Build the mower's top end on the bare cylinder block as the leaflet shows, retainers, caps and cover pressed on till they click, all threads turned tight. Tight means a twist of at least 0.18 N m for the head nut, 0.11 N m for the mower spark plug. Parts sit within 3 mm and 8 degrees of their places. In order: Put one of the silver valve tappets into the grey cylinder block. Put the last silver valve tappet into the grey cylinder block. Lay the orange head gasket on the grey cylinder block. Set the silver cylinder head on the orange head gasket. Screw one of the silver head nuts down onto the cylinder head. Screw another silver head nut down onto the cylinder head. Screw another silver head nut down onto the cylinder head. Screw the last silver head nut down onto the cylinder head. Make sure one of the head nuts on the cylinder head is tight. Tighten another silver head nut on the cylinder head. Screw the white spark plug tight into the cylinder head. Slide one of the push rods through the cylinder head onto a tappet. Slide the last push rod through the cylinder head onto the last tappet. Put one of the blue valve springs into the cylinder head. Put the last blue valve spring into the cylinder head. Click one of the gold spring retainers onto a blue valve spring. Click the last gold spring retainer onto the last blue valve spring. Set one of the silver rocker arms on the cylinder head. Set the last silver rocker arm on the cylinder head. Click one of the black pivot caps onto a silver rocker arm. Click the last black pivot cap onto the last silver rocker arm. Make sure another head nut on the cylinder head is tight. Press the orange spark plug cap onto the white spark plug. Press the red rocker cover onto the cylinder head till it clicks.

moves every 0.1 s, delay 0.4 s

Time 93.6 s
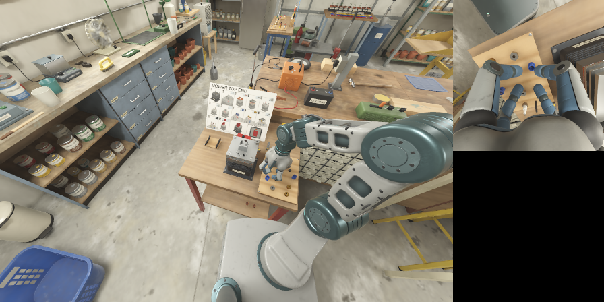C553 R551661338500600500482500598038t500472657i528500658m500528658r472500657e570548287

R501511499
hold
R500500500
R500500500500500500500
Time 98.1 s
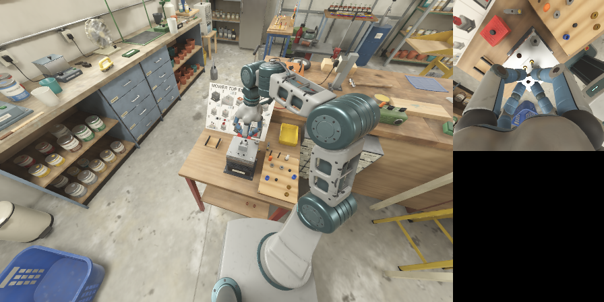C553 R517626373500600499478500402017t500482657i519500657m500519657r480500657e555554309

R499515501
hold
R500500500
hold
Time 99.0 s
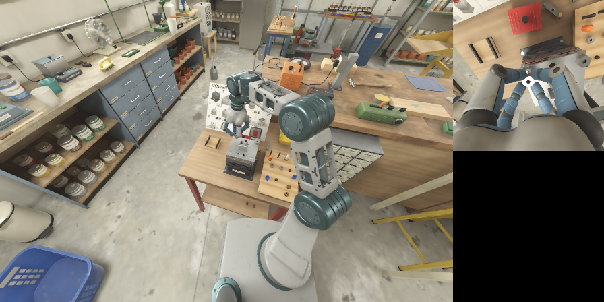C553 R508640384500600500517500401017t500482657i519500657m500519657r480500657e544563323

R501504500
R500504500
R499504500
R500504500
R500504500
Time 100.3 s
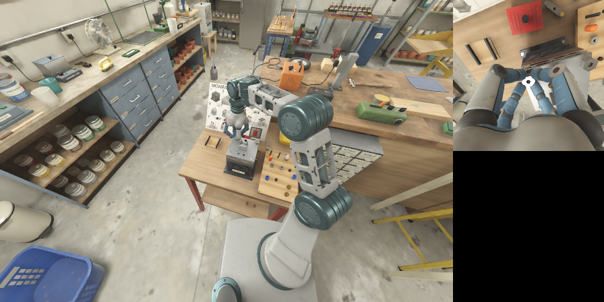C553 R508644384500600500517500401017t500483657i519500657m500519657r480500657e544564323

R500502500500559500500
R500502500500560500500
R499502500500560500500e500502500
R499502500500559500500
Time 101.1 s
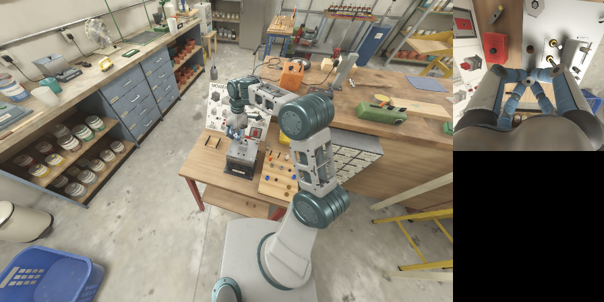C553 R508644384500600500409500458017t500482657i519500657m500518657r480500657e544562323

R499502500500559500500
R499502501500559500500
R499502501500559500500
R499502501500559501500e501501501
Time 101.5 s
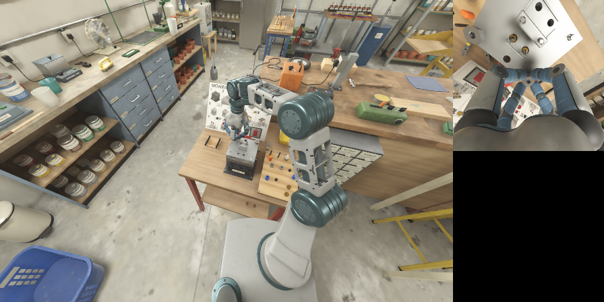C553 R508644383500600500410500543017t500482657i519500657m500518657r480500657e543562323

R499502501500560501500
R500502501500560500500
R500502501500559500500
R500502501500559500500
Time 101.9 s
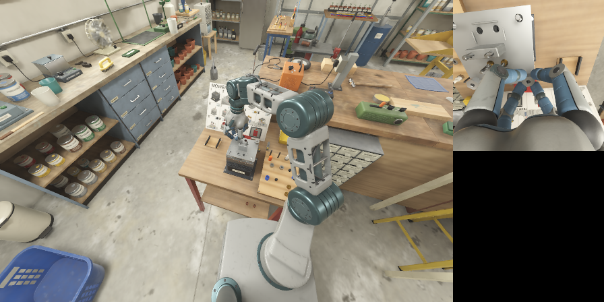C553 R508644384500600500474500597017t500482657i519500657m500518657r480500657e542560323

R500502501500559500500
R500502501500560500500
R500502501500560500500e501500500
R500502501500559500500
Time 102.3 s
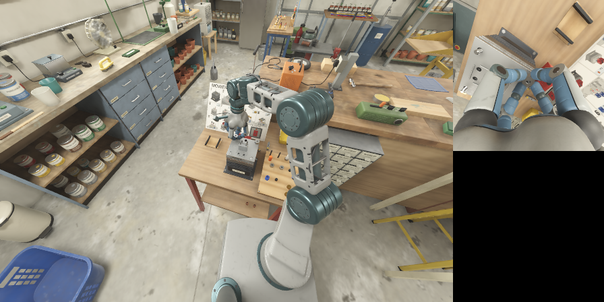C553 R508644384500600500557500582017t500482657i519500657m500518657r480500657e542560323

R500501501500559500500
R500501500500560500500
R501502500501556500500
R500501500501535500500
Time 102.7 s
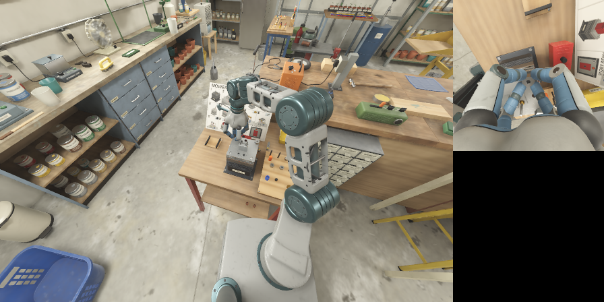C553 R508644384500600500600500509017t500483657i519500657m500519657r480500657e541559323

R500501500500513500500
hold
hold
Rt500508496i488500494m501487493r513500493
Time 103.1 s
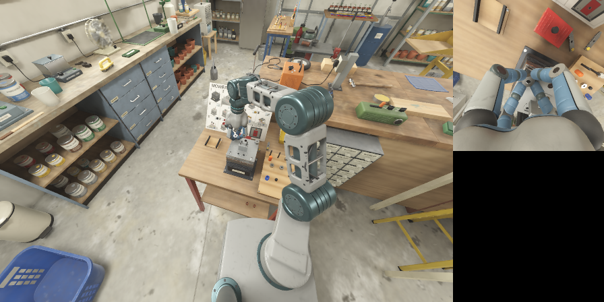C553 R508644384500600500576500434017t500483657i519500657m500519657r480500657e541558323

Rt500503499i496500498m500495498r505500498
Rt500499500i501500500m500501500r499500500
Rt500497500i503500500m500503500r497500500
Rt500496500i504500500m500504500r496500500
hold
Rt500497500
Rt500497500i502500500m500502500
R500500500500497500500
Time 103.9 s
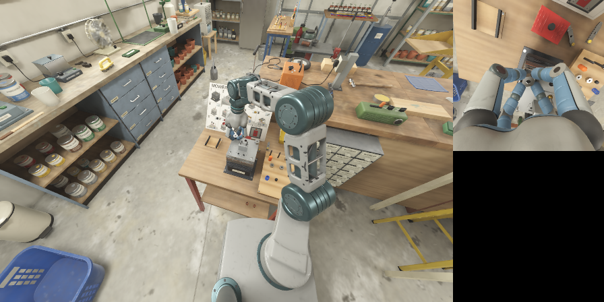C553 R508644384500600500572500431021t500481657i521500657m500521657r478500657e541558323

R500498500500478500500
R500496500500457500500
R500494500500447500500t500499500
R500495500500446500500e504504500
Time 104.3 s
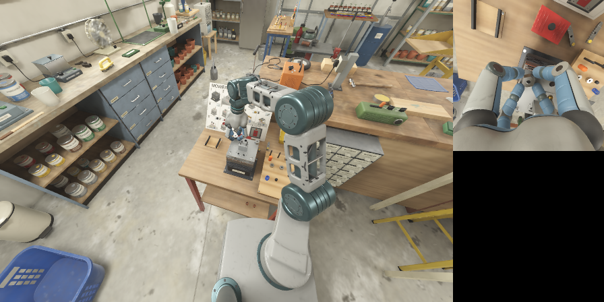C553 R508644384500600500573500431029t500476657i524500657m500524657r475500657e541558323

R500497500500446500500m500501500
R501498500500445500500
R500499500500445500500
R500500500500445500500
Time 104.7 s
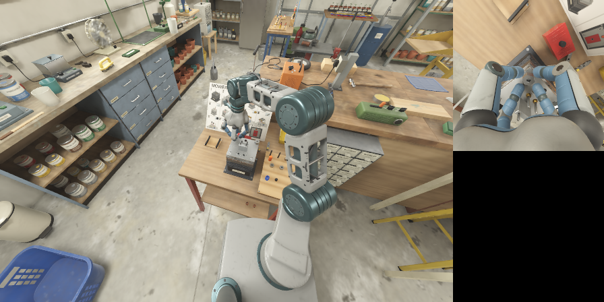C553 R508642384500600500599500486031t500475657i525500657m500525657r475500657e541558323

R500500500500445500500
R500500500500446500500
R500500500500446500500
R500500500500445500500
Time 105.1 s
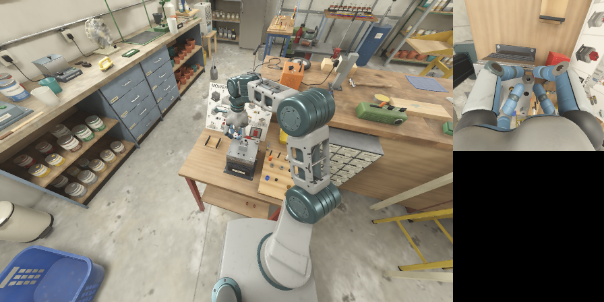C553 R508642384500600500578500562032t500475657i525500657m500525657r475500657e542559323

R500500500500445500500e502505501
R500500500500445500500
R500500499500445500500
R500499500500446500500
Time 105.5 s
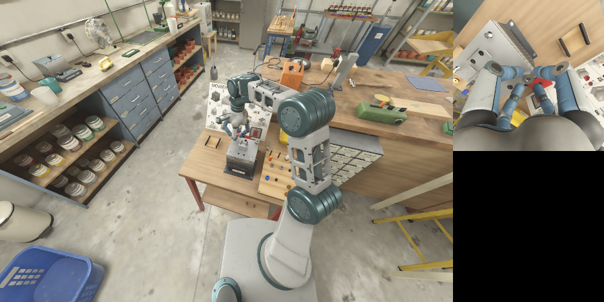C553 R508642384500600500509500600032t500475657i525500657m500525657r475500657e543560323

R500500500500446500500
R500500500500445500500
R500500500500445500500
R500499500500446500500
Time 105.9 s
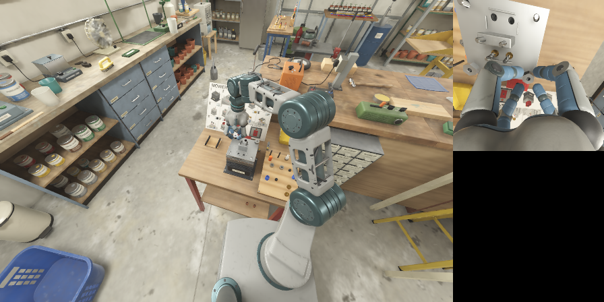C553 R508642384500600500433500575032t500475657i525500657m500525657r475500657e543561323

R500500500500446500500
R500500500501445500500
R500502500501445500500e502505500
R500504500500445500500
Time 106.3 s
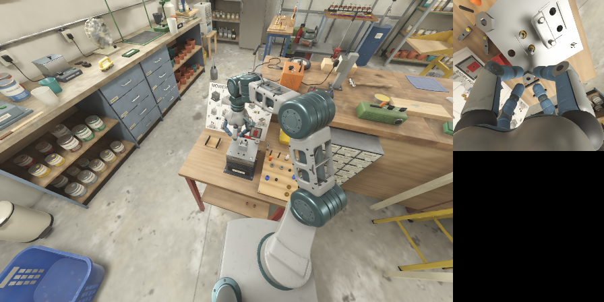C553 R508641384500600500400500503032t500475657i525500657m500525657r475500657e544561323

R501505500500445500500
R500505500500449500500t500504500i495500500m500496500r504500500
R500503499500468500500
hold
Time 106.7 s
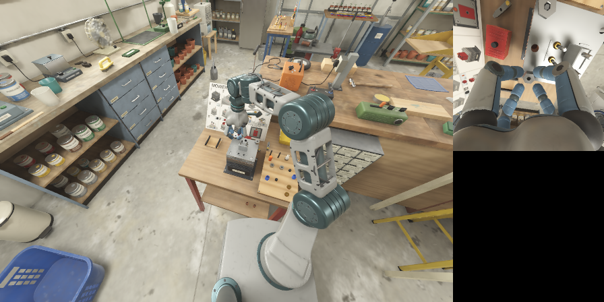C553 R508642384500600500429500430032t500475657i525500657m500525657r475500657e544563323

Rt500504500i495500500m500496500r504500500
R499500500501500500500i499500500m500496500r504500500
Rt500504500i500500499r499500500
R500500500t500499500i497500499m500499500r501500500
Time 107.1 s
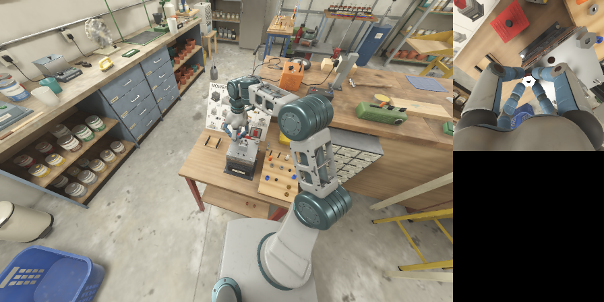C553 R508644384500600499480499402026t500478657i522500657m500523657r478500657e544564324

Rt500504498i489500496m500494497r508500497
Rt500508496i483500493m500487494r516500493
Rt500511494i480500490m500483491r519500490
R500499500500504500500t500510495
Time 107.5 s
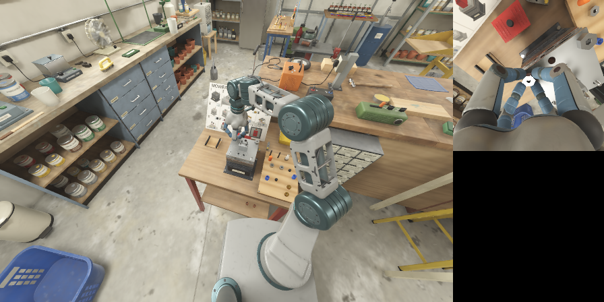C553 R508644384500600500480500402021t500480657i521500658m500520657r479500658e544564323

R500499500500523500500
R500499500500543500500t500507497i483500492m500487493r515500493
R500499500500553500500t500506497i485500493m500488494r513500494
R500499500500554500500t500507497i483500492m500487493r515500493
R500499500500555500500t500509496i482500491m500485492r517500491
R500499500500555500500i481500490m500484492r518500491e500502501
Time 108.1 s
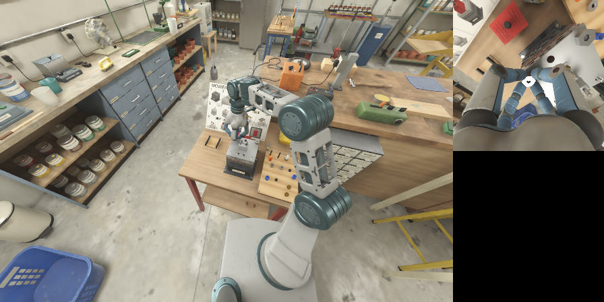C553 R508644384500600500467500406017t500482656i520500658m500519657r481500657e544563323

R500499500500555500500
R500499500500555500500t500509495
R499499500500555500500
R499499500500554500500
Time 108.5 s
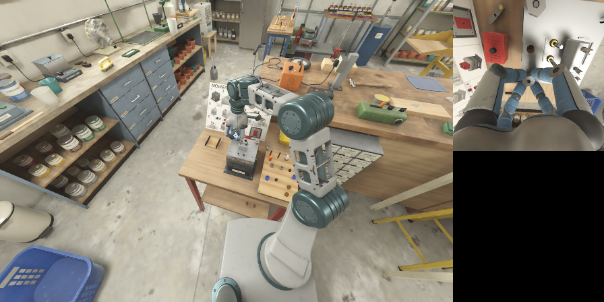C553 R508644384500600500410500457018t500482656i520500658m500519657r480500657e544562323

R500499500500554500500
R500499500500555500500
R500499500500555500500
R500499500500555500500
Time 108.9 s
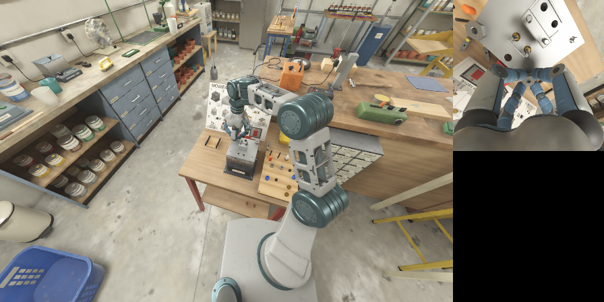C553 R508644383500600500407500537017t500482656i520500658m500518657r480500657e543562323

R500499500501555500500e500501500
R500499500501555500500
R500499500500554501500
R500499501500554500500
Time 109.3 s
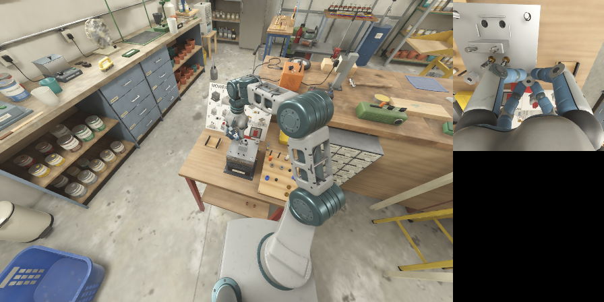C553 R508644383500600500462500593017t500482656i520500658m500518657r480500657e543561323

R500499501500555500500
R500499500500555500500
R500499500500555500500
R500499500500555500500
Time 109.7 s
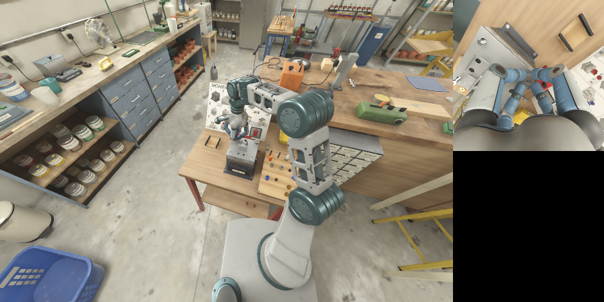C553 R508644383500600500541500591017t500482656i519500657m500518657r480500657e543561323

R500499500501555500500
R500499500501555500500e500500500
R500499500500555500500
R500499500500551500500
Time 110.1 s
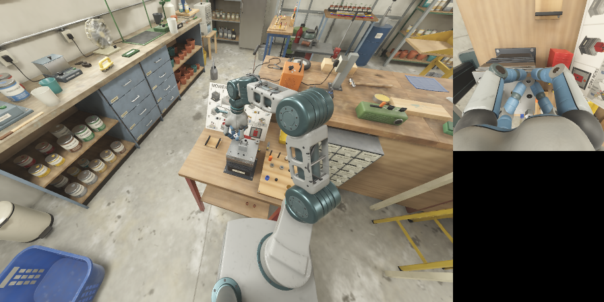C553 R508644383500600500594500533017t500482656i519500657m500518657r480500657e542559323

R500499500500532500500
R500499500500512500500
Rt500507497i484500492m500487493r516500492
Rt500505498i487500493m500489494r513500493
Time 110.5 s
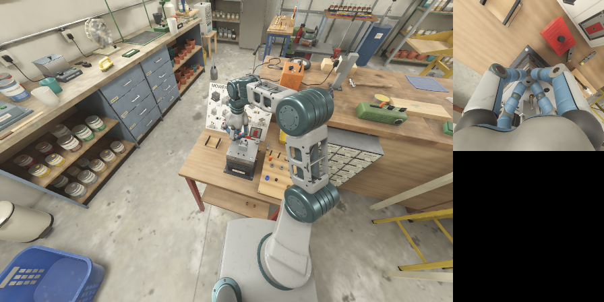C553 R508644384500600500589500454017t500482656i519500657m500518657r480500657e541559323

hold
hold
Rt500503499i493500497m500494497r507500497
Rt500501500i500500501m500500501r500500501
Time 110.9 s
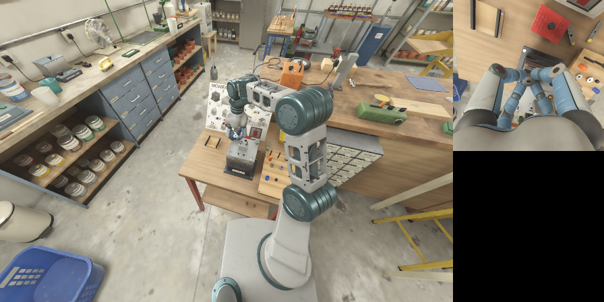C553 R508644384500600500572500430018t500482656i520500657m500519657r480500657e541558323

Rt500498500i502500500m500502500r498500500
Rt500496500i504500500m500504500r496500500
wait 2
Rt500498500i502500500m500502500r498500500
hold
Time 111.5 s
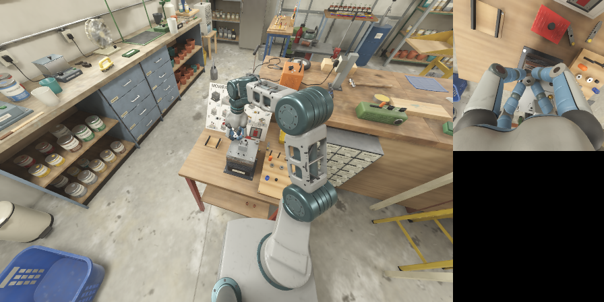C553 R508644384500600500572500430022t500480657i522500658m500521657r478500658e541558323

R500499500500488500500t500498501m500502501
R500497500500466500500
R500495500500451500500m500501500
R500495500500446500500
R500496500500445500500
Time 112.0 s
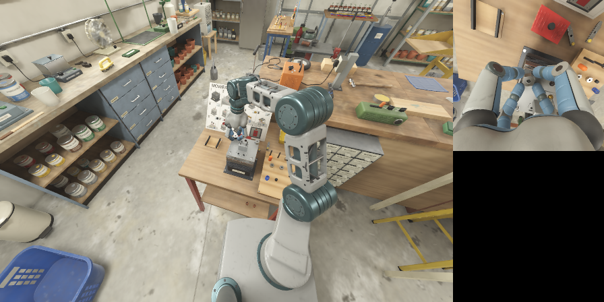C553 R508644384500600500572500430029t500476657i525500658m500524657r475500658e541558323

R500498500500445500500
R500499500500445500500
R500500500500445500500e504505500
R500500500499446500500
